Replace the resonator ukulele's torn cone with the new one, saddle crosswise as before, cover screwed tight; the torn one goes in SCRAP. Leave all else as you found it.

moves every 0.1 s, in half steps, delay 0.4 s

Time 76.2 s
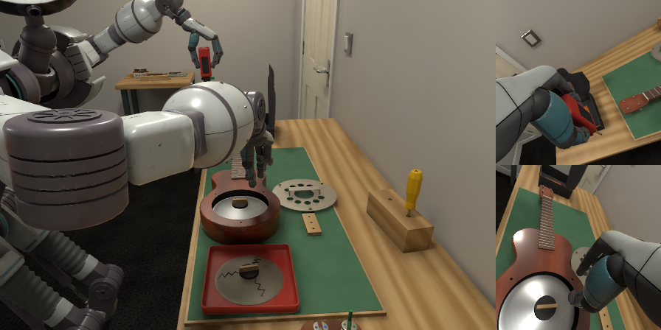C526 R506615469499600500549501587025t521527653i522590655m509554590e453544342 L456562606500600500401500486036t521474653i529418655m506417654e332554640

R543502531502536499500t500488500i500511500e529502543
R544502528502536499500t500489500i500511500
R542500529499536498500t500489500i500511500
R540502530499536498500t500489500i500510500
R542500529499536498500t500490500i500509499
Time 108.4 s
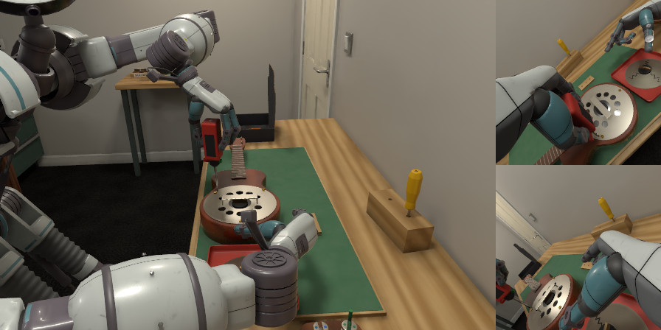C526 R509612408461534586591500542081t521489652i521626654m509554593e403581310 L475590471499600500402499521036t521474653i530418655m507417653e457530593

hold
hold
hold
hold
hold
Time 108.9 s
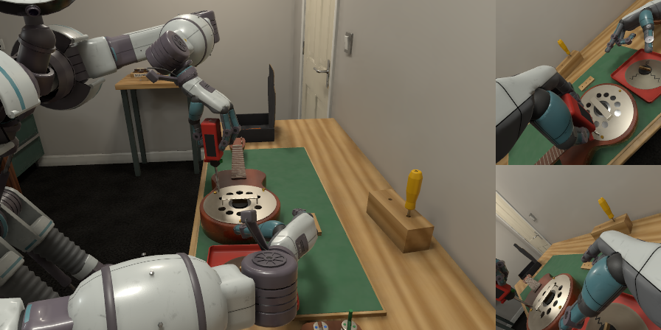C526 R509612408461534586591500542081t521489652i521626654m509554593e403581310 L475590471499600500402499521036t521474653i530418655m506417654e456530593

hold
hold
hold
hold
L499514503
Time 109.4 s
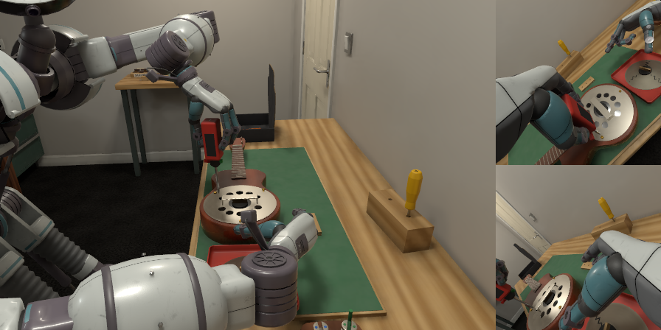C526 R509612408461534586591500542081t521489652i521626654m509554593e403581310 L475590471499600500402499521036t521474653i530418655m506417654e456530593

hold
hold
hold
Lt504473494m500508497
hold
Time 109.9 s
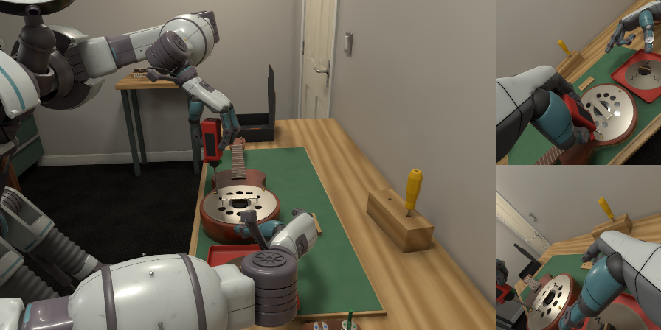C526 R509612408461534586591500542081t521489652i521626654m509554593e403581310 L475590471499600499402499521036t521474653i530418655m506417654e456530593

hold
hold
hold
hold
L502498499
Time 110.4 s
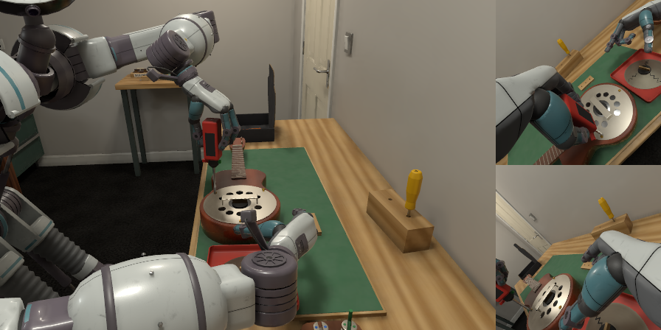C526 R509612408461534586591500542081t521489652i521626654m509554593e403581310 L474590472498600500402498521036t521474653i530418655m506417654e456530593

L502486499
L503480498
L502480499e497484499
L495482503500500496500e495486503
L493484504499498494500e495490507
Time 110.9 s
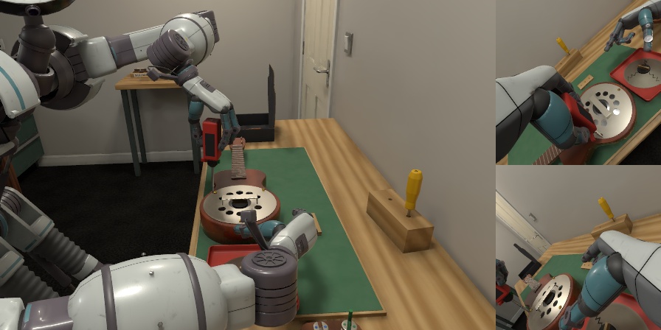C526 R509612408461534586591500542081t521489652i521626654m509554593e403581310 L474590471497600500402497521036t522473653i530417655m506417655e456530593

L495490503e497494506
Le499496503
hold
hold
hold
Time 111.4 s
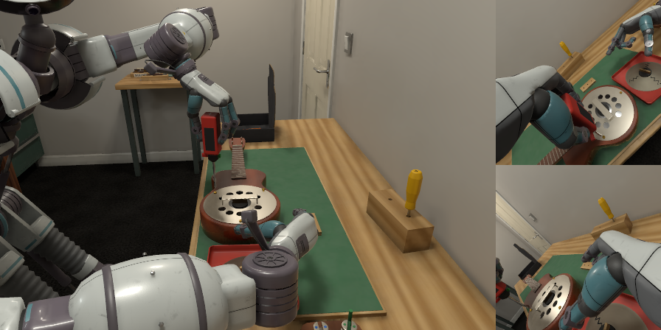C526 R510612408461534586591500542081t521489652i521626654m509554593e403581310 L474585472500600499402500521036t522473653i530417655m506417655e455527593

hold
L500502500
L501508502
L501512502
L500512500
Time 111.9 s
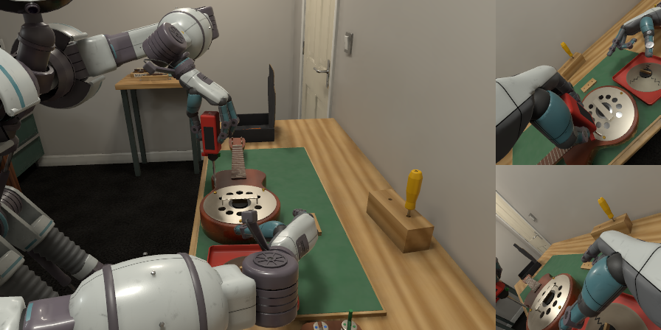C526 R510612408461534586591500542081t521489652i521626654m509554593e403580310 L474585472500600499402500521036t522473653i530417655m506417655e455527593

L498512501
L498510501
L500510500
L500512500
L500514500
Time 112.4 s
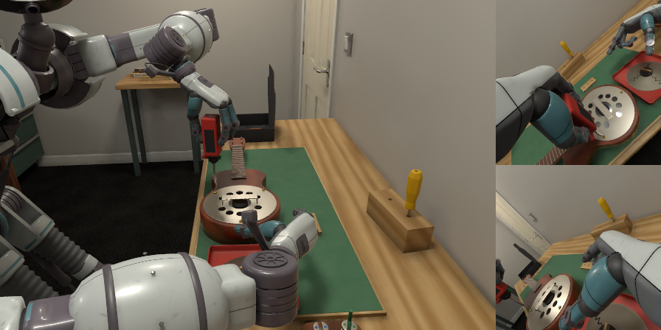C526 R510612408461534586591500542081t521489652i521626654m509554593e403580310 L474588472500600499402500521036t522473653i530417655m506417655e456529593

hold
hold
Lt501473493i500519494m501508497
hold
hold
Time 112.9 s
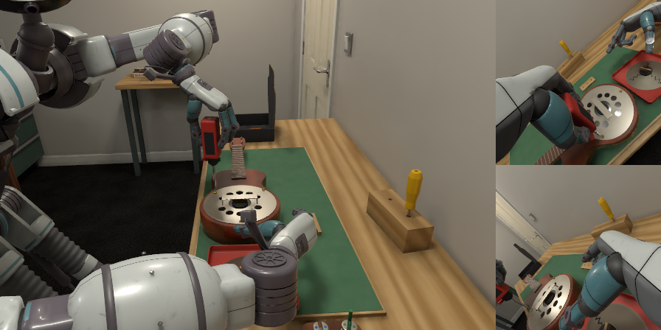C526 R509612408461534586591500542081t521489652i521626654m509554593e403580310 L474589472500600499402500521036t522473653i530417655m506417654e456530593

hold
L501510502
hold
L501512502
hold
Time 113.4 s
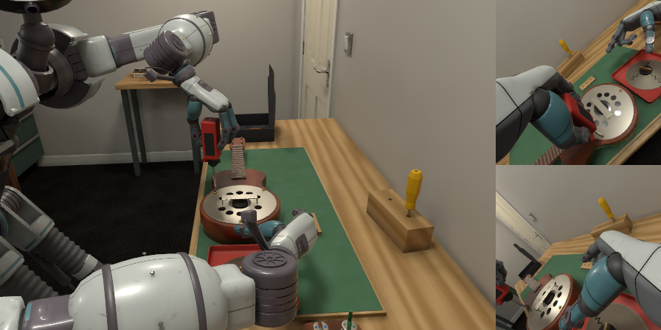C526 R509612408461534586591500542081t521489652i521626654m509554593e403581310 L474590472500600499402500520036t522473653i530417655m506417654e456530593

hold
Lt497473493m500506498
hold
Lt491473493m500503499
hold
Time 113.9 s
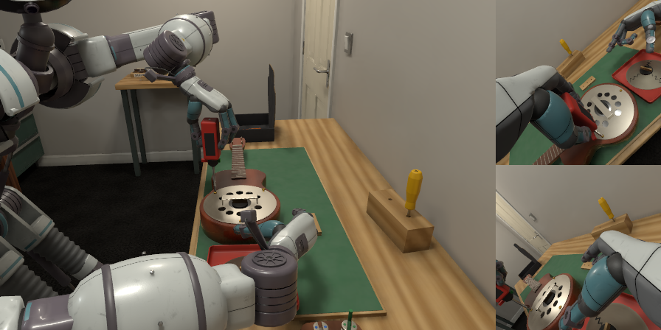C526 R509612408461534586591500542081t521489652i521626654m509554593e403580310 L474590472500600499402500520035t527474653i530416655m506419654e456531593

Lt489473493
hold
Lt488473493
hold
Lt486473493
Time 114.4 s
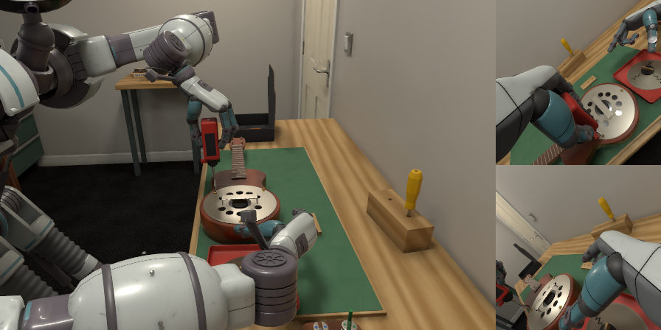C526 R509612408461534586591500542081t521489652i521626654m509554593e403581310 L474590472500600499402500519035t530474653i529416655m506421653e456530593

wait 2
Lt485473492
hold
L500512500500494500500
L500512500500478500500t484473492m501503499
L503512501501466502500
L504512502501460502500
L502512503503462501500e527494455
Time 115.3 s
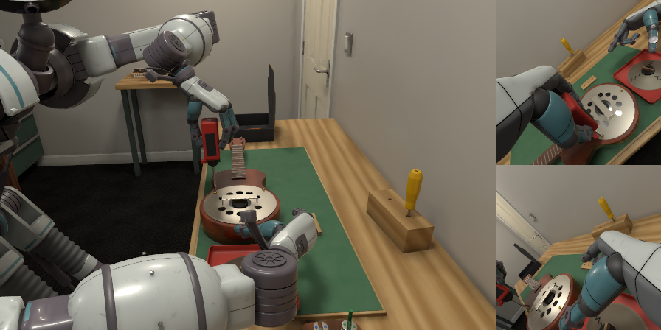C526 R509612408461534586591500542081t521489652i521626654m509554593e403581310 L474590472500600499401500515035t527473653i529416655m506420653e457530592

L500510504503466501500t495475494m500508498e521478456
L499510503503476501500e511466466
L501510502500486500500t502475494i500517495m500511497e503468480
L498498501t505475495i500515496e498476492
L500484500t507474495
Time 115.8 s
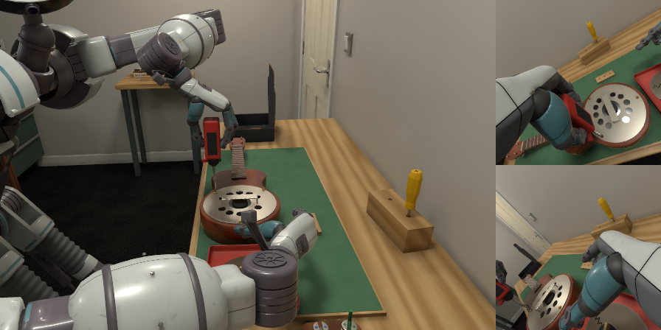C526 R510612408461534586591500542081t521489652i521626654m509554593e403581310 L475590473500600499403500476036t512473652i530419654m507415655e464528581

L500470500
L501458502t507474494i499515495
L523460501502504499500
L554466502500510500500t508474494e485490518
L573478503500520500500e482502533
